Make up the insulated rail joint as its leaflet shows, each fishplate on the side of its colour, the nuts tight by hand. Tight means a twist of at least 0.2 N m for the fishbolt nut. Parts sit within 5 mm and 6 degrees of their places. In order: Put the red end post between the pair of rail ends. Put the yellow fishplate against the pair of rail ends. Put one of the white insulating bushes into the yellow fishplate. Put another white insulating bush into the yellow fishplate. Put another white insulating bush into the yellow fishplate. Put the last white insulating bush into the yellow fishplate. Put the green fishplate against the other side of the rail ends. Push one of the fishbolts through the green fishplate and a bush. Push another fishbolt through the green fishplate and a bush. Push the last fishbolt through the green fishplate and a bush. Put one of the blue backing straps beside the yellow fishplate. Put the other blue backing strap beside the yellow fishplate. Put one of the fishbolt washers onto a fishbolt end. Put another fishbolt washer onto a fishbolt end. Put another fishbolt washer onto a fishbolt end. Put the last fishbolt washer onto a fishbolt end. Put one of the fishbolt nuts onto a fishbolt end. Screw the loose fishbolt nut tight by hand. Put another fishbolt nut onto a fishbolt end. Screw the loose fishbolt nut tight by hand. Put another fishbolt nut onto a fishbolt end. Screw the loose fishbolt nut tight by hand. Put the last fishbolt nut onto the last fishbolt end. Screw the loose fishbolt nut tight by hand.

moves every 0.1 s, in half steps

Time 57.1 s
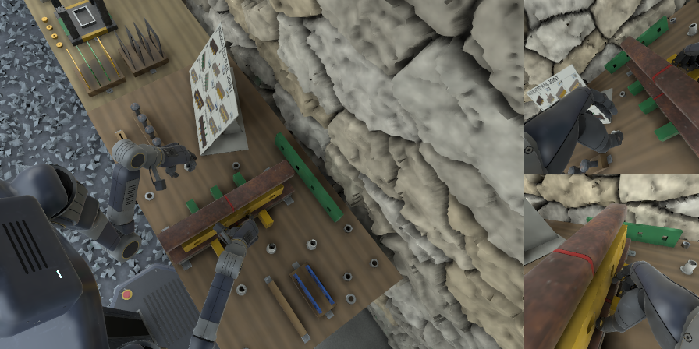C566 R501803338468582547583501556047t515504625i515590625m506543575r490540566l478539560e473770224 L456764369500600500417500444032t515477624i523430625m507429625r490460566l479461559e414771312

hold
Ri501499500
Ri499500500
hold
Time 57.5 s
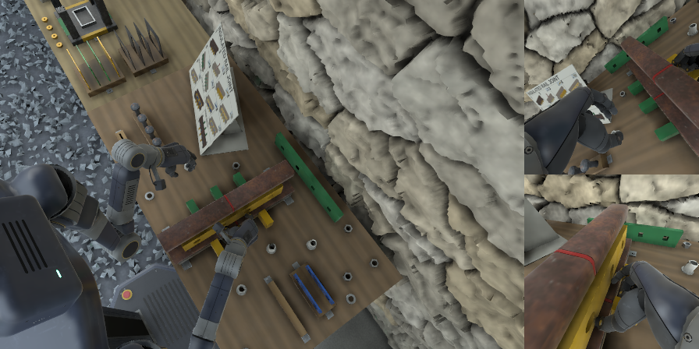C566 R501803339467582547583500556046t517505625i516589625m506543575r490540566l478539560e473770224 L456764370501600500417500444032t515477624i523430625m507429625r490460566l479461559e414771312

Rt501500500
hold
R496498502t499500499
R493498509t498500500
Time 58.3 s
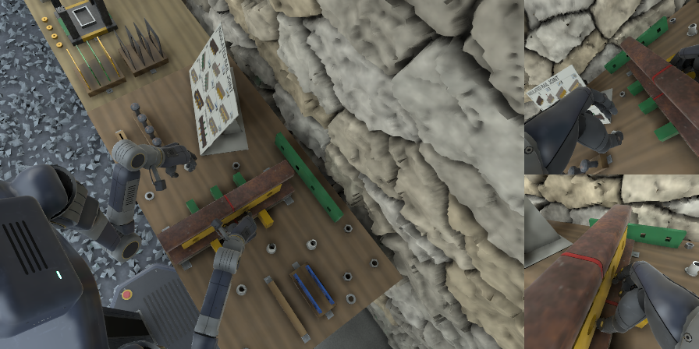C566 R499803342468582547583501556047t513504624i514589625m506543575r490540566l478539560e476770226 L456764369500600500417500444032t515477624i523430625m507429625r490460566l479461559e414771312

hold
Rt503500500
Ri502500501
R498498498t502502500i501495501
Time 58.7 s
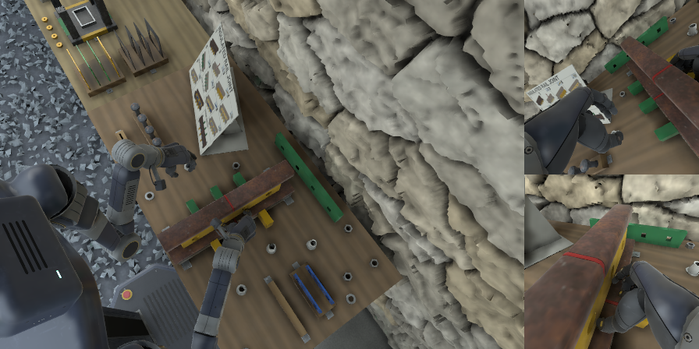C566 R499803342468582547583501556047t514504624i515589625m506543575r490540566l478539560e476770226 L456764369500600500417500444032t515477624i523430625m507429625r490460566l479461559e414771312

R505494485t501510500i500487500
R515486468t500511500i500489500
R525482445500494500500t500511500i500495500e440510484
R529480427500486502500t500502500i500496500e398512506
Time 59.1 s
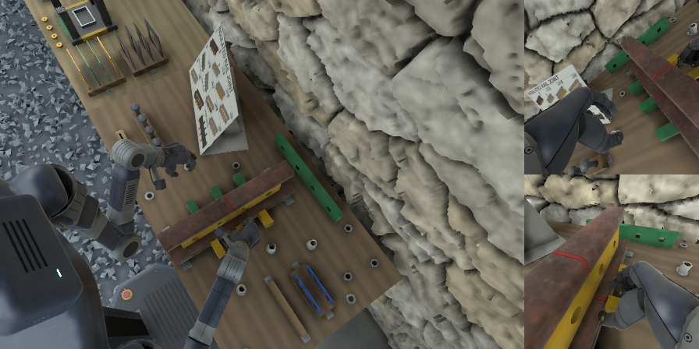C566 R503800333466582546581501558030t515516625i515578626m506543575r490540566l478539560e469771224 L456764370501600500417500444032t515477624i523430625m507429625r490460566l479461559e414771312

R524484417502476502500t500502500
R516492416502468502500i500496500m500500499
R514500414502466504500t501520496i502480495m500500497r500500498l501500498
R513510410502462504500t500506499i500494499m500500499r500500499l500500499
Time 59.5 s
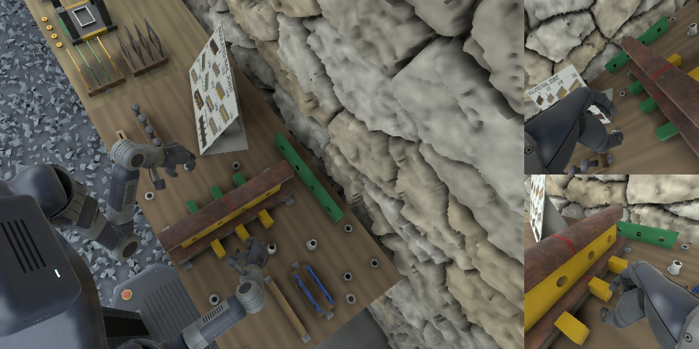C566 R507799315454580539566501575013t515526623i516565623m506543573r490540565l479539559e451772231 L455764370501600500417500444032t515477624i523430625m507429625r490460566l479461559e414771312

R515516406502462504500t500498500i500505500m500500501r500500501
R515516404502462504500i499512502r500500501l500500501
R515518406502462504500
R515518408502462504500
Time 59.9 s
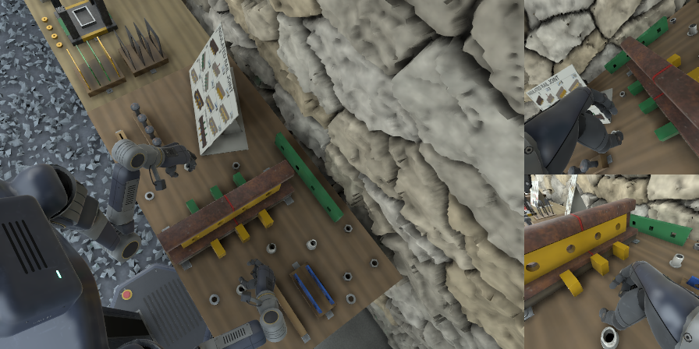C566 R510803294443578527542500591025t515519624i515575625m506543574r490540566l478539560e459772225 L456764369501600500417500444032t515477624i523430625m507429625r490460566l479461559e414771312

R512514420500468504500e555490450
R508512439500476502500
R504508463500486502500
hold
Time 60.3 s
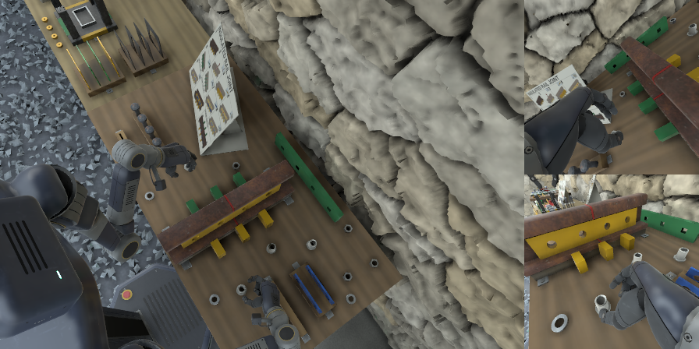C566 R511805283438577519529500596025t515519624i515575625m506543574r490540566l478539560e468770217 L456764369500600500417500444032t515477624i523430625m507429625r490460566l479461559e413771312

R498498498500498500500
hold
Rt500501500
R492510501t500502500i500499500
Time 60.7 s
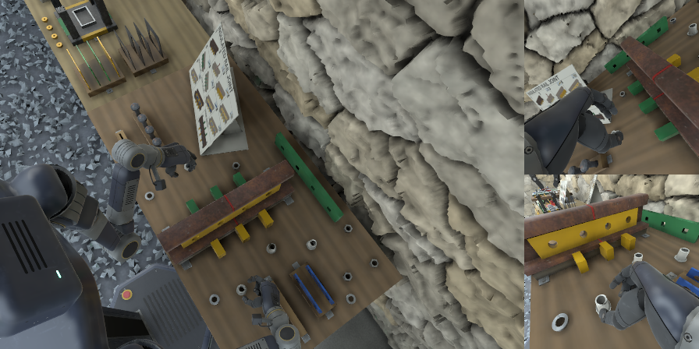C566 R511805282438577518528500596025t515519624i515575625m506543574r490540566l478539560e468770217 L456764369501600500417500444032t515477624i523430625m507429625r490460566l479461559e413771312

R482528504t501513498i501488498m500500498r500500499l500500499
R476538504t500503500i500497500m500501500r500500501l501500500
R476540502t501511498i501489498m500500499r500500499l501500499
R482528504t502523493i503478493m500500497r500500497l501500498
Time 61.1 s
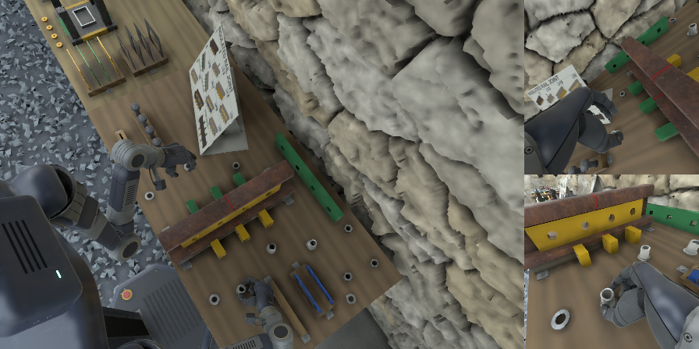C566 R507813283438576518528500596011t516529623i516566624m506544573r490540566l479539559e463771221 L456764369501600500417500444032t515477624i523430625m507429625r490460566l479461559e413771312

R490512501t499496501i499503501m500500501r499500500l500500501
Rt499492502i499507502r500500501l500500501
Rt498490502i498508502m500500502
Rt499498501i499502501m500500501
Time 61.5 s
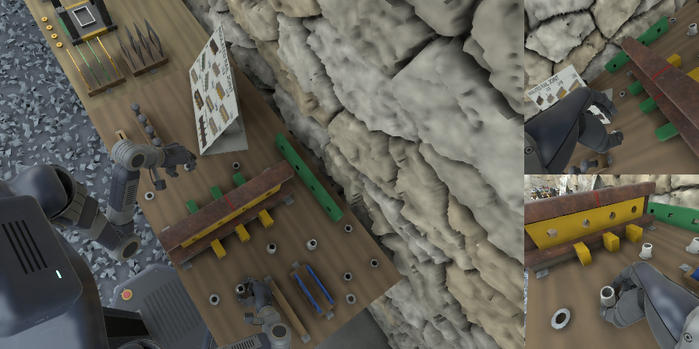C566 R506814283438576518528500596021t515522625i515572626m506544574r490540566l479539559e462771222 L456764369500600500417500444032t515477624i523430625m507429625r490460566l479461559e413771312

Rt500507500i500494500
Ri500492500
Rt500507499i500492499
Rt500505500i500493500
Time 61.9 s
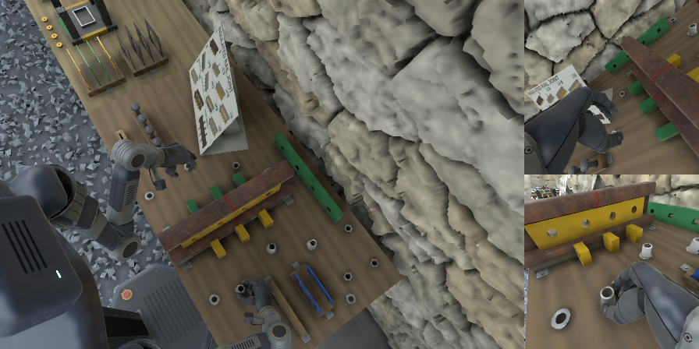C566 R506814283438576518528500596011t515528625i515566626m506543574r490540566l479539559e462771222 L456764369501600500417500444032t515477624i523430625m507429625r490460566l479461559e413771312

Rt501504499i501494498
Rt501510497i502488496m500500497r500500498l500500498
Rt502517494i503483494r500500497
Rt502519494m500500497l501500497
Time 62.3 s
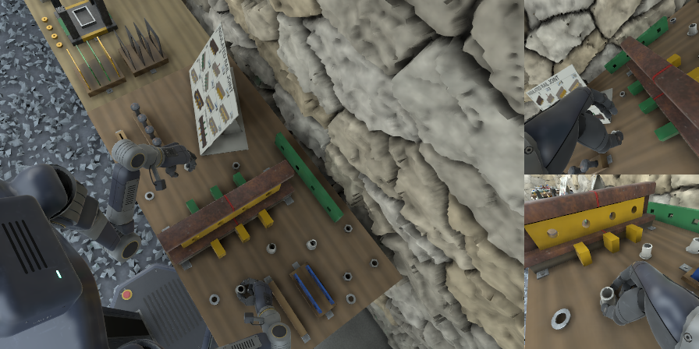C566 R506814283438576518528500596009t515529624i515563625m507544572r490540564l479539558e462771222 L456764369501600500417500444032t515477624i523430625m507429625r490460566l479461559e413771312

Rm500500497r500500497
Ri502483495m500500497r500500497l501501497
Rt501517495m500500497r500500497
Rm500500497r500500497l500500498
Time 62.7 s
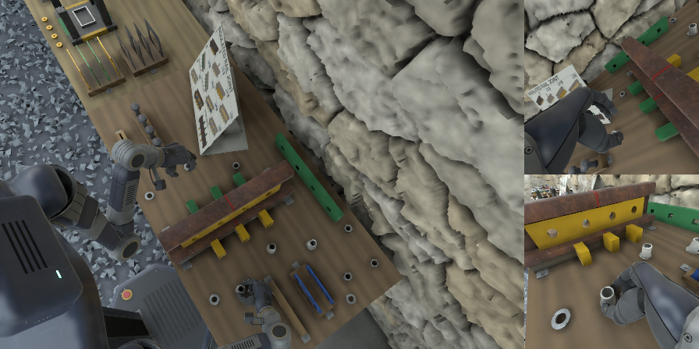C566 R506814283438576518528500596009t515529624i515564626m507544569r490540561l479540555e462771222 L456764369501600500417500444032t515477624i523430625m507429625r490460566l479461559e413771312

Ri503483494m500500497r500501497l500500498
hold
R500500500t502517495m500500497r500501498l500501498e499502508
Re498502516
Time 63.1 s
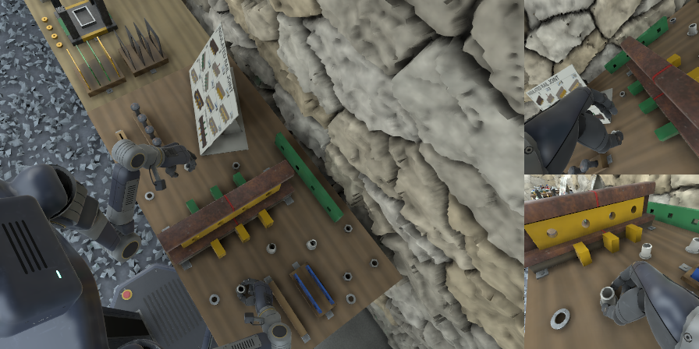C566 R506814283438576518528500596009t515529624i515563625m507544565r490541557l479540552e462772222 L456764369501600500417500444032t515477624i523430625m507429625r490460566l479461559e414771312

R498498500
Rm500501498r499501499l500501499e495502515
hold
Re497502514
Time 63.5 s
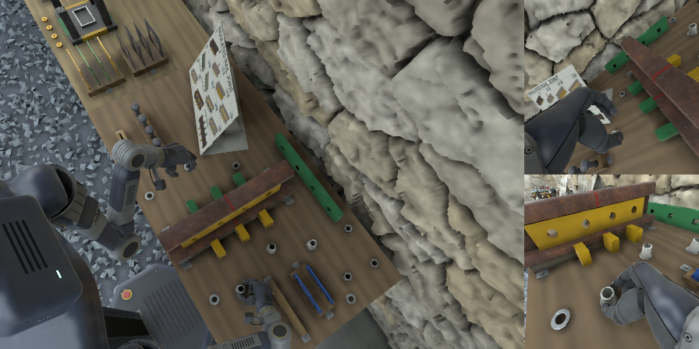C566 R506814283438576518528500596010t515529624i515563625m507545563r490542556l478541551e461772226 L456764369501600500417500444032t515477624i523430625m507429625r490460566l479461559e414771312

Rr500501499
R496492500
R498472498498502496500
R498458496491504489500
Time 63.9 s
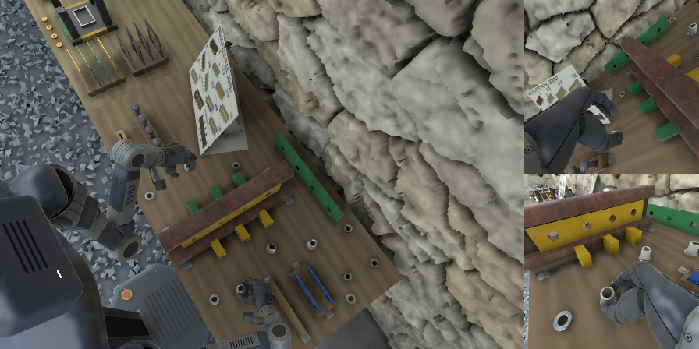C566 R506810283440578517529501596010t515529624i515563625m507545562r490543556l478541551e459772227 L456764369500600500417500444032t515477624i523430625m507429625r490460566l479461559e414771312

R497462494482508476500
R497474492474512464500
R495484490472514461500
R495490490470516461500e432490519
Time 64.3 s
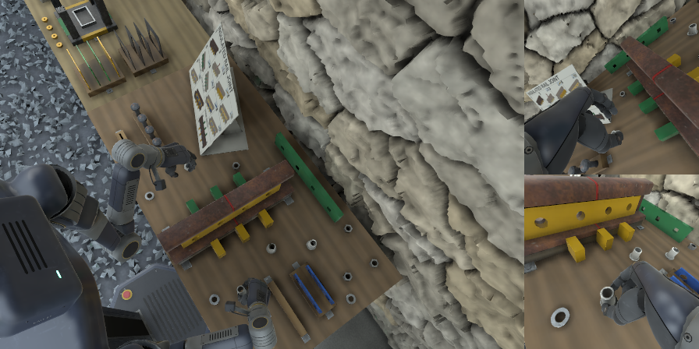C566 R507806281460591507537509592010t515529624i515563625m507545562r490543556l478541551e448772233 L456764369500600500417500444032t515477624i523430625m507429625r490460566l479461559e414771312

R497496490470516459500e431486509
R497502490470514459500e428480507
R497504490470514459500
R497506490470514459500
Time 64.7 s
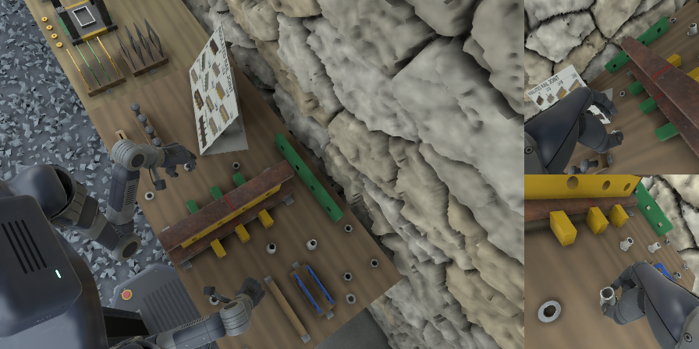C566 R508806278493599485554516583010t515529624i515563625m507545562r490543556l478541551e432767235 L456764369501600500417500444032t515477624i523430625m507429625r490460566l479461559e413771312

R497508490470514459500e443478475
R497510490470514459500e462482458
R497512490470514459500t503517495e472484461
R499514490470514459500e485490467
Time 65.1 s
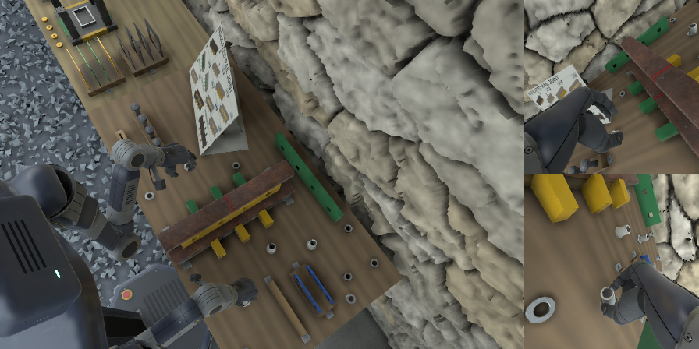C566 R508809276520591462567515572010t515529624i515563625m507545562r490543556l478541551e422763228 L456764369501600500417500444032t515477624i523430625m507429625r490460566l479461559e414771312

R499512490470516457500e494496477
R499512490470516457500e501500488
R501514490468514459500e510504497
R501514490470514459500
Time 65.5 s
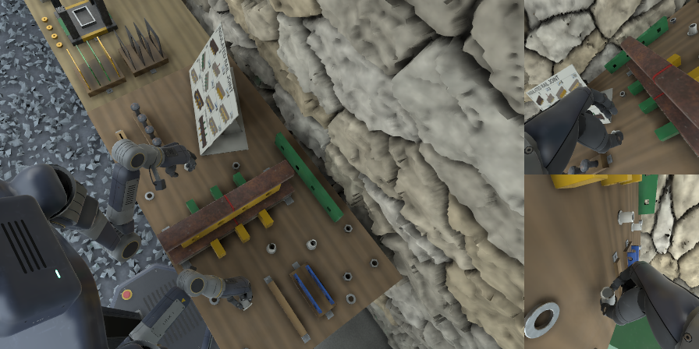C566 R509811273539570440578509561010t516529624i515563625m507545562r490543556l478541551e422763225 L456764370501600500417500444032t515477624i523430625m507429625r490460566l479461559e414771312

R503516490472516459500
R503516490476512464500
R503514492486506481500
R500512496495502494500
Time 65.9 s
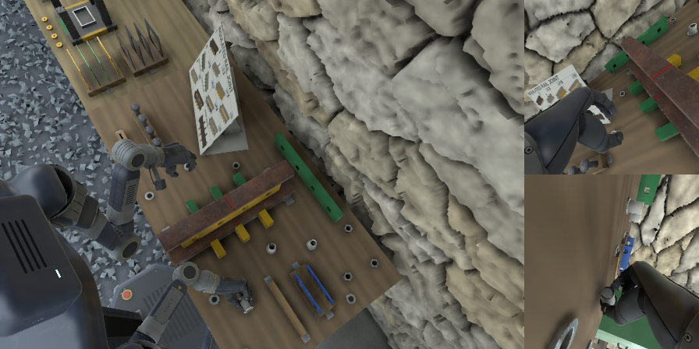C566 R510814272547552429583500555010t516529624i515563625m507545562r490543556l478541551e429766226 L456764370500600500417500444032t515477624i523430625m507429625r490460566l479461559e413771312

hold
hold
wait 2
Rt501511497i501490497
Rt500502500i500498500
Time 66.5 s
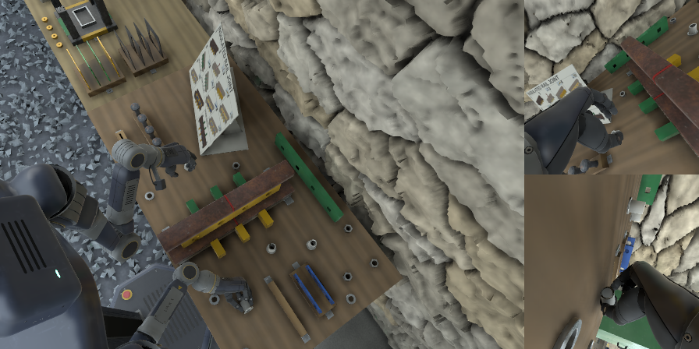C566 R510814271547551428584500555010t516529624i515563625m507545562r490543556l478541551e430766226 L456764370501600500417500444032t515477624i523430625m507429625r490460566l479461559e413771312

Rt500499500i500501500
Rt500497500i500502500
Rt500497500i500503500
Rt500494500i500506500m500499502r500499501l500499501
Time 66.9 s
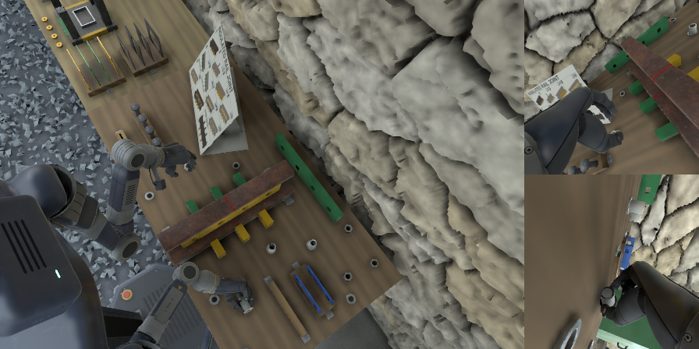C566 R510814271547551428583500555014t515526624i515566626m507545562r490543556l478541551e430766226 L456764370501600500417500444032t515477624i523430625m507429625r490460566l479461559e413771312

Ri500506500m500499506r500497503l501497503
Rm500498507r500498506l501498505
Rm500499507
Rm499500506r500500503
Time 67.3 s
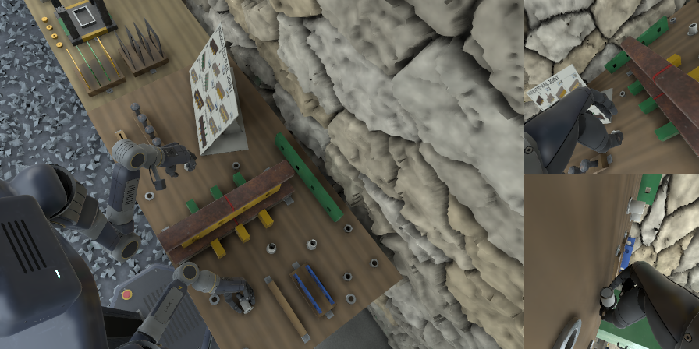C566 R510814271547551428583500555021t515521624i515572626m507543569r490540560l479539555e430766226 L456764370501600500417500444032t515477624i523430625m507429625r490460566l479461559e413771312

Rr500500502l500500502
Rr500500502
R500500498502500502500r500500502l500500502
R500498498509500505500r500500502
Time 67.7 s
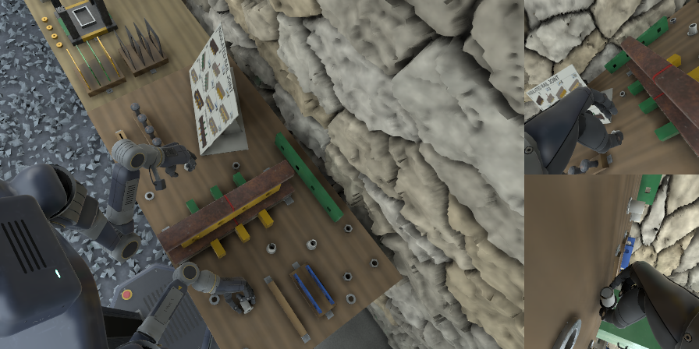C566 R510814271547552429583500555022t515521624i515573626m506543573r490540564l478539557e429766226 L456764370501600500417500444032t515477624i523430625m507429625r490460566l479461559e413771312

R500494498517500510500r500500502l500500502
R500490496528500519500r500500502
R501490494535500525500
R503492492541500526500
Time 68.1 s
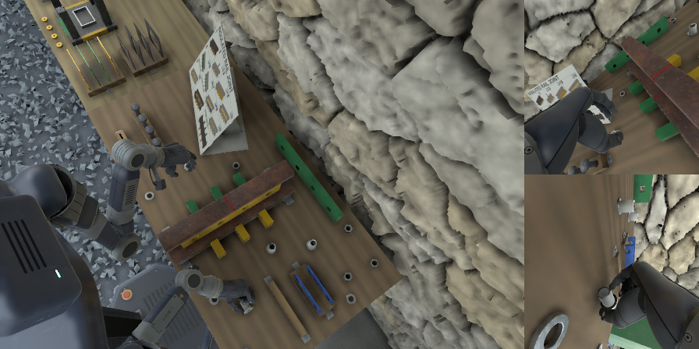C566 R510814271539570440584501555022t515521624i515573626m506543573r490540566l478539559e423763224 L456764370501600500417500444032t515477624i523430625m507429625r490460566l479461559e413771312

R503494490543500528500l501500500
R503494490543500530500
R503496492545500530500
R505496491545500530500
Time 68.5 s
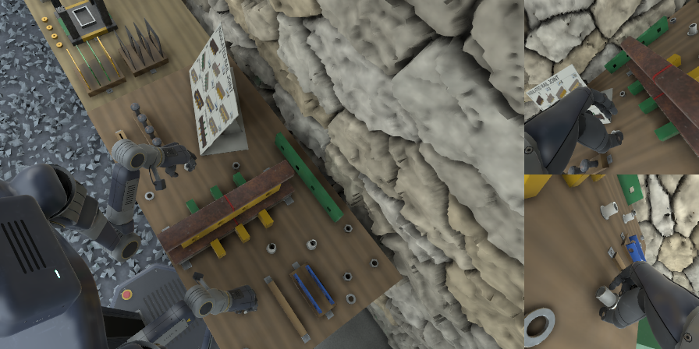C566 R510813270523590464583501555022t515521624i515573626m506543573r490540566l479539559e417760224 L456764370501600500417500444032t515477624i523430625m507429625r490460566l479461559e413771312

R505498491543500530500
R503498492545500530500
R503498492545500530500
R503500492545500530500
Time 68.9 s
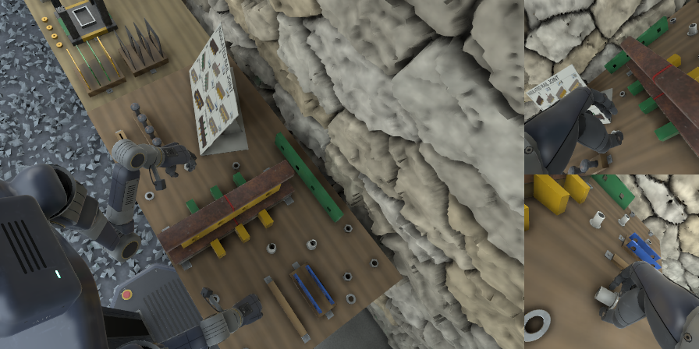C566 R511814269499600500583501555022t515521624i515573626m506543573r490540566l479539559e420761221 L456764369501600500417500444032t515477624i523430625m507429625r490460566l479461559e414771312

R503500492545500530500
R503500492545500530500
R503500494541500528500
R504500496532500521500
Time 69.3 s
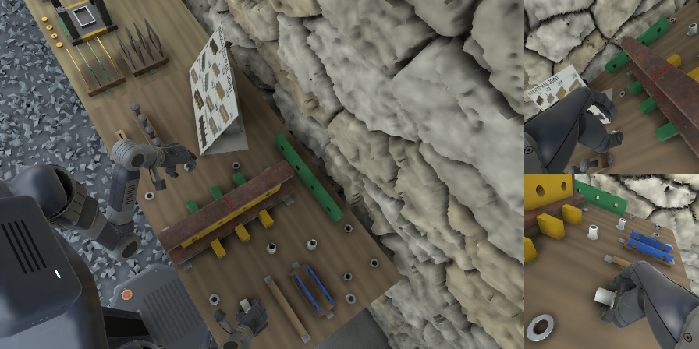C566 R511814269478592532583501556022t515521624i515573626m506543573r490540566l479539559e426765224 L456764369501600500417500444032t515477624i523430625m507429625r490460566l479461559e414771312

R502498498523500514500
hold
R498500498
R498500498
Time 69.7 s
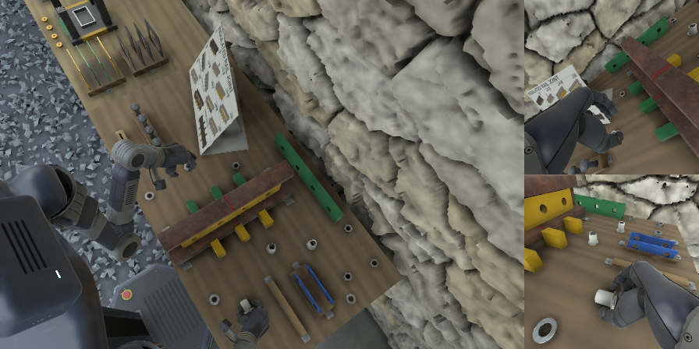C566 R511813269472587541583500556022t515521624i515573626m506543573r490540566l479539559e428766225 L456764369501600500417500444032t515477624i523430625m507429625r490460566l479461559e413771312

hold
R496502498
R492506497
R491506495
hold
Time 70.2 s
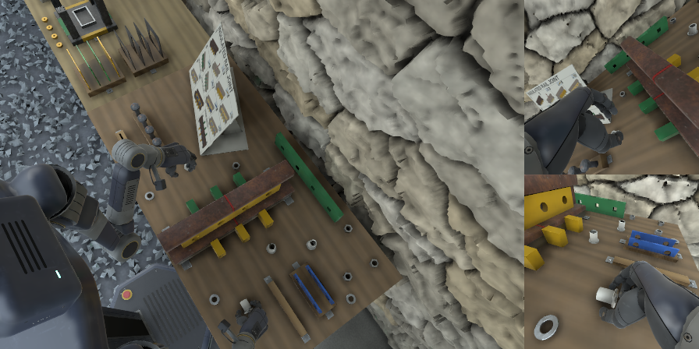C566 R510814268472587541583500556022t515521624i515573626m506543573r490540566l479539559e427765225 L456764369501600500417500444032t515477624i523430625m507429625r490460566l479461559e413771312

R498500498
R498500498
hold
Rt500505500i500494500
hold
Rt500505500i500493500
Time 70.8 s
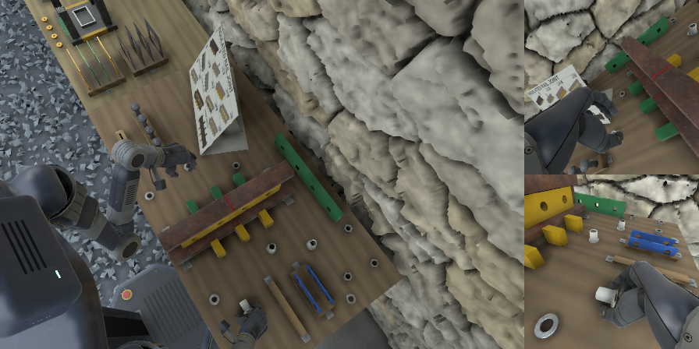C566 R510815268472587541583500556016t516524624i515569626m506543573r490540566l479539559e427765225 L456764369500600500417500444032t515477624i523430625m507429625r490460566l479461559e413771312

Rt499504500i500493500
Rt499504500i500493500
Rt500504500i501493500
Rt501506498i501492497r500500499
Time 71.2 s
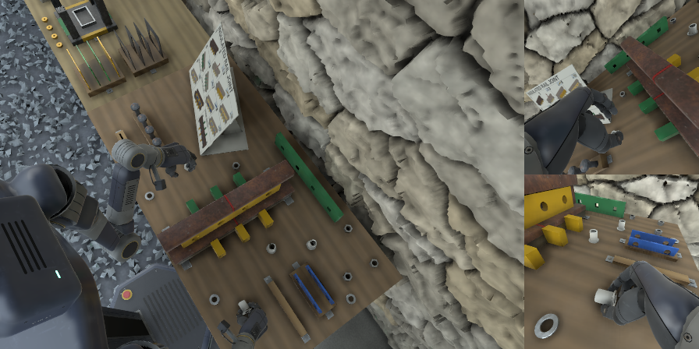C566 R510815268472587541583500556011t515527625i515564627m506543574r490540566l479539559e427765225 L456764369501600500417500444032t515477624i523430625m507429625r490460566l479461559e413771312

Rt501514495i502485494m500500497r500500497l500500498
Rt502522492i503478491
Ri503480492m500500497r500500497l501500497
Rm500500497r500500497
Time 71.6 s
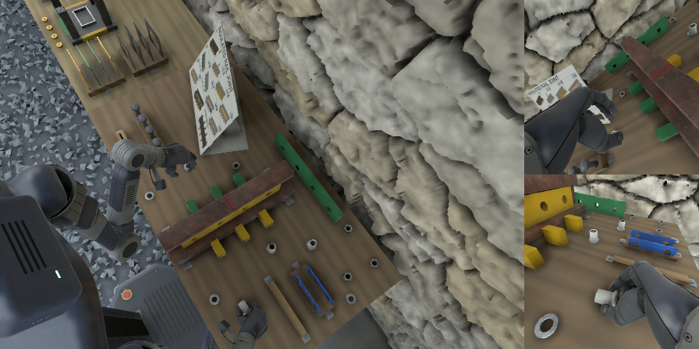C566 R510815268472587541583500556009t515528624i515562625m506544571r490540563l479539557e427765225 L456764369501600500417500444032t515477624i523430625m507429625r490460566l479461559e413771312

Rm500500497r500500497l501501497
Rm500500497r500500497
hold
Rt502521494m500500497r500501497l500500498
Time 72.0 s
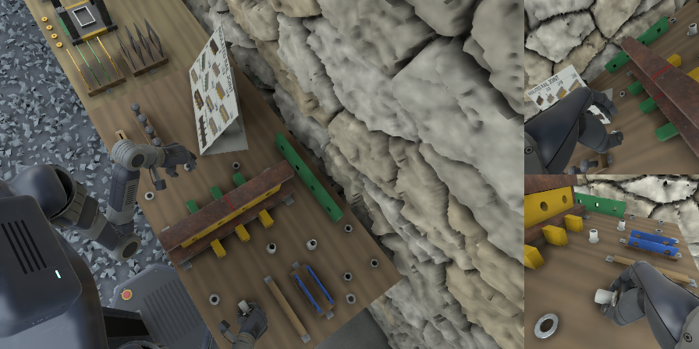C566 R510815268472587541583500556009t515528624i515562625m506544567r490540560l479540554e427765225 L456764369501600500417500444032t515477624i523430625m507429625r490460566l479461559e413771312

R498492500
R498472502m500500497l500500498
R504458518
R513456549m500501498r499501499l500501499
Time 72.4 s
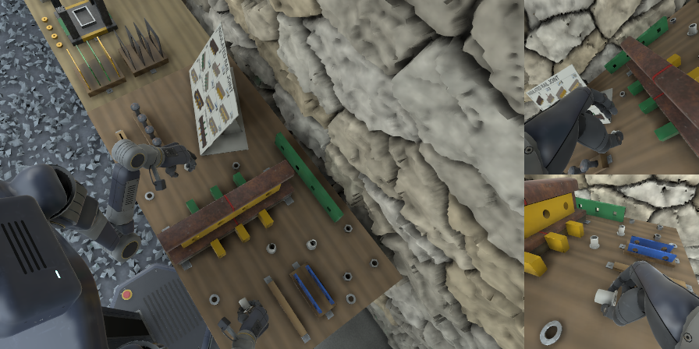C566 R511808271472587541583500556009t515528624i515562625m506544564r491541557l479540552e428765225 L456764369501600500417500444032t515477624i523430625m507429625r490460566l479461559e413771312

R518460577
R521468588
R523476592r500501499l500501499
R523480592
